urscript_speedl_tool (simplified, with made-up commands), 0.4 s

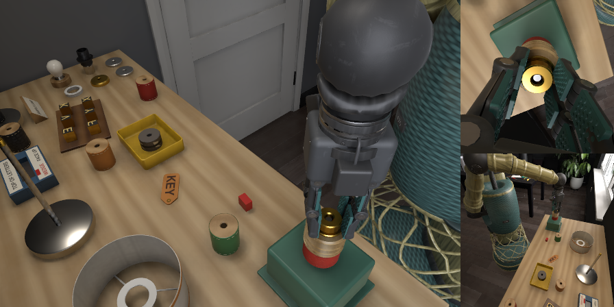R 107 361 258, 0 100 -1, 100 0 -9, 29. Camera 547, -4 69 72, 100 6 0

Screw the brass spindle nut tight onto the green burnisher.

speedl(in_tool([0.000, 0.000, 0.000, -0.01, 0.01, 0.01]), a=5)
rq_move(154)
